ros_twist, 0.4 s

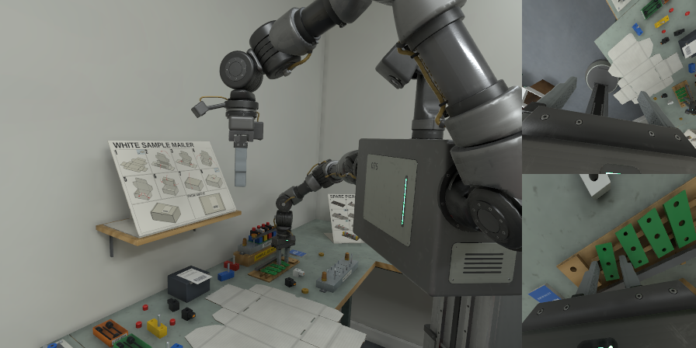R 237 -724 27, 0 0 -100, 85 52 0, 37. L 458 9 522, 0 0 -100, 0 -100 0, 110. Camera 467 640 605, -8 -99 -12, -100 8 3

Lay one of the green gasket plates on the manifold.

right_twist: {linear: {x: 0.001, y: 0.000, z: -0.001}, angular: {x: 0.00, y: 0.00, z: 0.00}}
right_gripper: {position: 0.017}
left_twist: {linear: {x: 0.000, y: 0.000, z: 0.000}, angular: {x: 0.00, y: 0.00, z: 0.00}}
left_gripper: {position: 0.110}
